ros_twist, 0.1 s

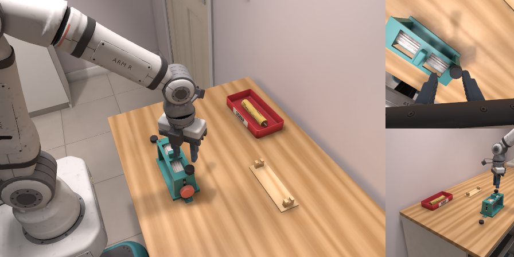R 433 -61 148, 0 0 -100, 65 -76 0, 41. Base. Camera 258 -594 750, 26 69 -68, 91 -41 -7

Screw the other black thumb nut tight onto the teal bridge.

twist: {linear: {x: -0.021, y: 0.172, z: 0.003}, angular: {x: -0.01, y: -0.01, z: 1.97}}
gripper: {position: 0.041}
cmd_vel: {linear: {x: 0.000, y: 0.000}, angular: {z: 0.00}}
